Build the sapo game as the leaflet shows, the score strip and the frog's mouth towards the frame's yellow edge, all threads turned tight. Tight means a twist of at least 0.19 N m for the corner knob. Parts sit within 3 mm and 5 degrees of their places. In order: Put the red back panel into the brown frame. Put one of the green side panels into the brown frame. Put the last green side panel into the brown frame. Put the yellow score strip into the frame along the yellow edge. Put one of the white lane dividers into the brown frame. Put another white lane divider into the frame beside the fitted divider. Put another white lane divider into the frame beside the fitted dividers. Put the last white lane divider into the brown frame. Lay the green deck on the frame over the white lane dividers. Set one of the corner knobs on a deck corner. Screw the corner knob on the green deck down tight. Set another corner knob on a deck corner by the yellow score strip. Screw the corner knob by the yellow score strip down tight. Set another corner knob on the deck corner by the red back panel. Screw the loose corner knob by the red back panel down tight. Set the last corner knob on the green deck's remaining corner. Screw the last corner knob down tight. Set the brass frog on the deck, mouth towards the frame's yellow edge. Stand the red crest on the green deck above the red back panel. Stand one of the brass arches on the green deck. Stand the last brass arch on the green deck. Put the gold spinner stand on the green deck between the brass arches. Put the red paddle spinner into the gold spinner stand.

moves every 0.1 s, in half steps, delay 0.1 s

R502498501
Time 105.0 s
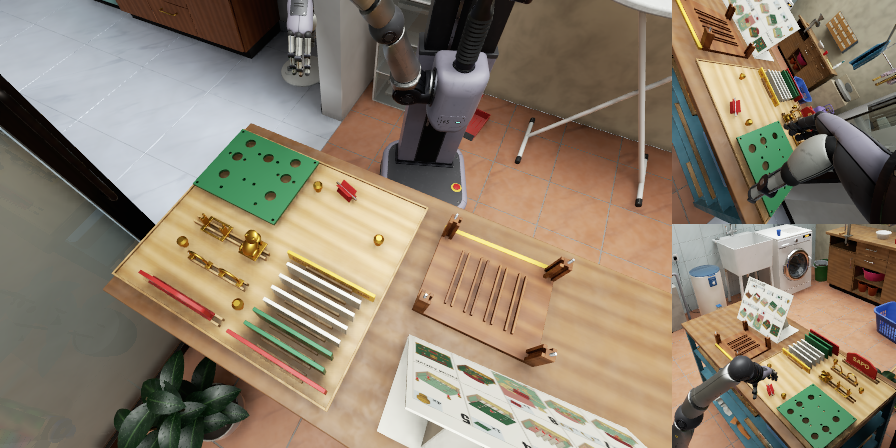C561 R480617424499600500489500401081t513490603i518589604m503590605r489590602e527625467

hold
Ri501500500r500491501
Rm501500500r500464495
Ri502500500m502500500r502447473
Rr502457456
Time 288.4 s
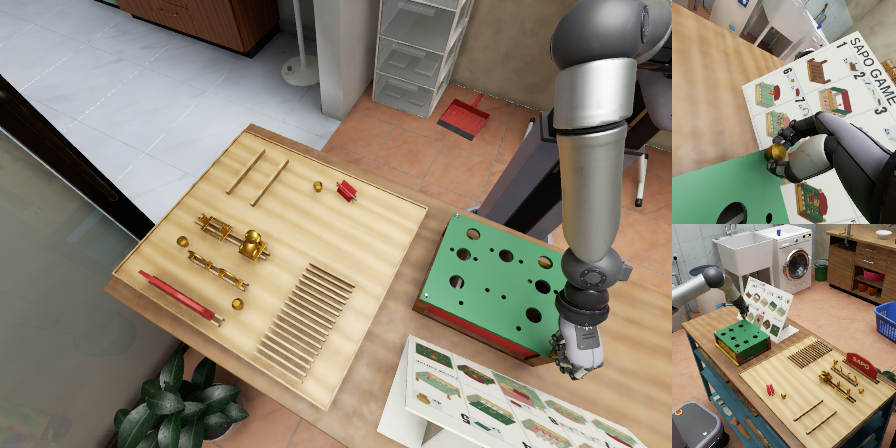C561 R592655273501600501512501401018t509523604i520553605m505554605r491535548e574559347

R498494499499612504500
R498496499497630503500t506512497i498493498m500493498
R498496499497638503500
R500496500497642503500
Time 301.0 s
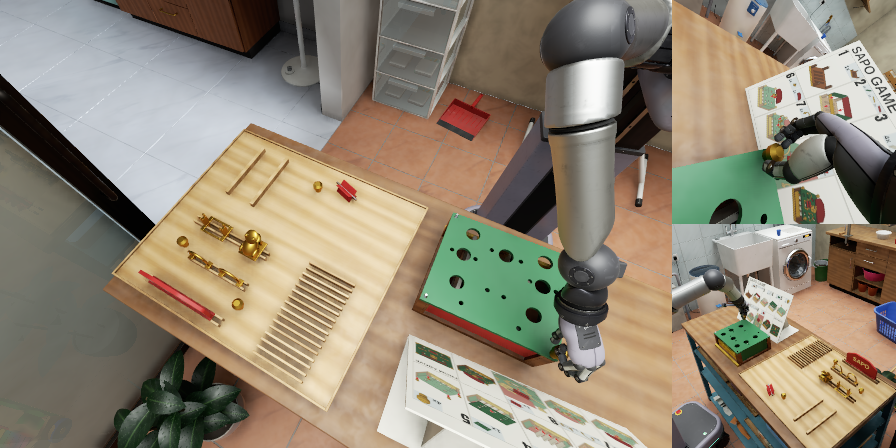C561 R592655273500600500521500402028t513519605i520559605m505559605r491534555e572561349

R504500501500504500500t500506500i500495500m500496500
R504500501500508500500
R504500501500516500500i500495500m500496500
R504498501500524500500t500500499i500495500m500496500
R502500501500544500500i500497500m500501500
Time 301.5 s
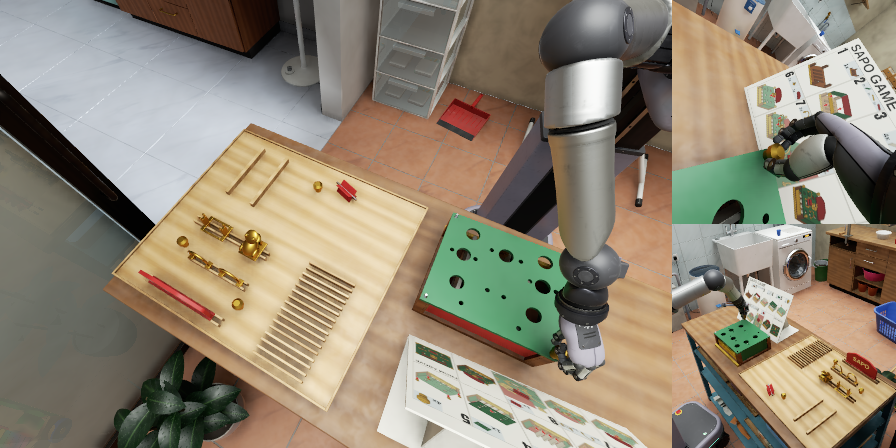C561 R592655273500600500518500402021t513522605i520555605m505556605r491534555e571562349

R500498500500568500500t501506498i499499499m500498499
R500498500499596502500t501512498i499498499m500496498r500500498
R498496499499616502500t501513497i499496498m500494498
R496496499497630501500t500509498r500500498e530520450
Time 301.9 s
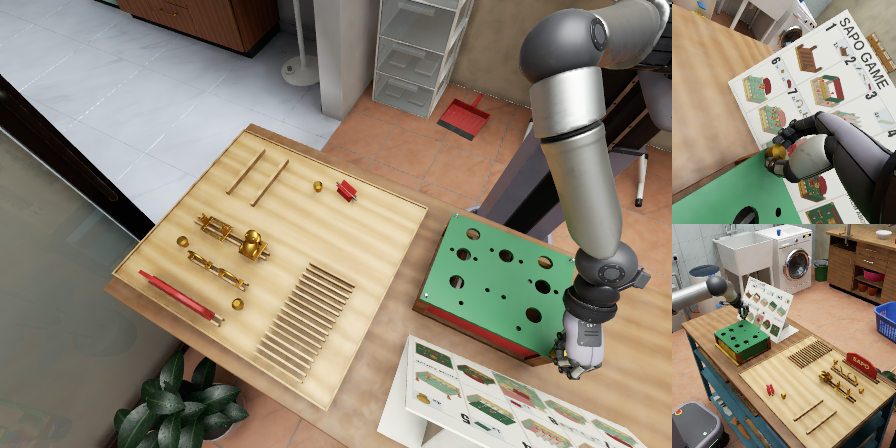C561 R592655273500600501488501401019t513524604i520554605m505557605r491534555e568567351

R496496499497636501500t500510498i499494499r500500498
R496496499499638504500t500511497m500493498r500500498
R497496501500638504500i499495499m499494498r500500498
R499498504501638503500r500500498
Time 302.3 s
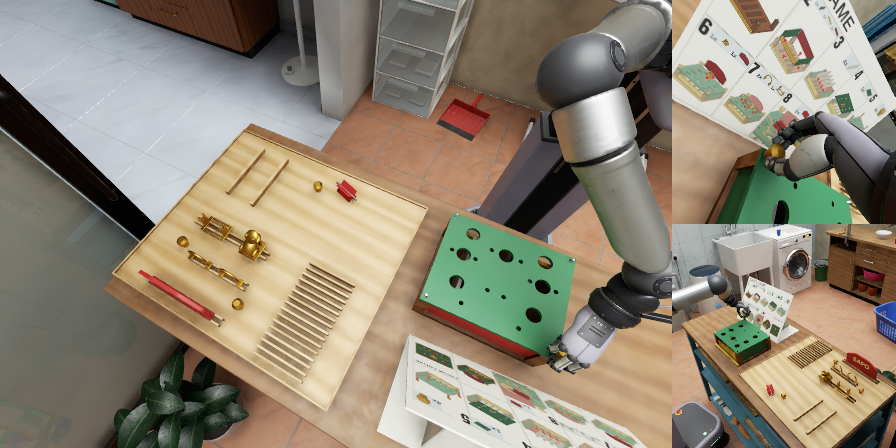C561 R592655273501600500427501432018t513523605i520553605m506556605r491534552e574570342

R499498504501638503500
R499498504501638503500i499497499r500500498e565546444
R500498504502638501500
R500498506502638501500m500496499r500501498
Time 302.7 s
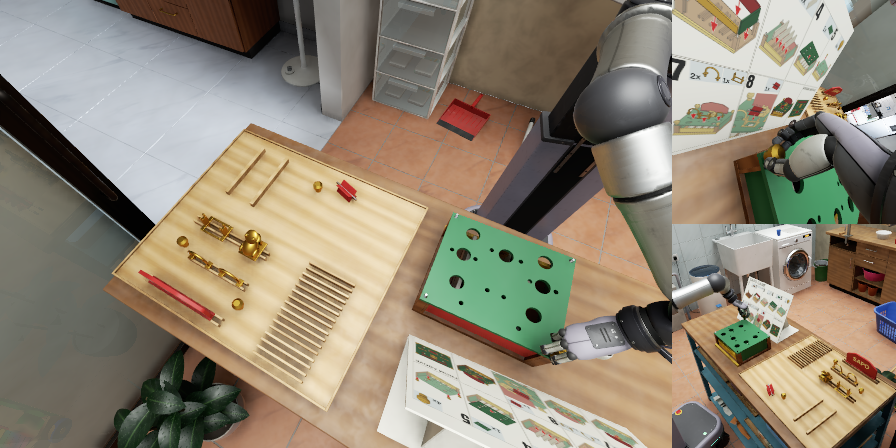C561 R592655272500600500400500499018t513523605i520552605m505555605r491534550e584574331

R502498507502638501500
R502498505502638501500
R504498506500630500500t500513496r500501499
R504498506500596500500
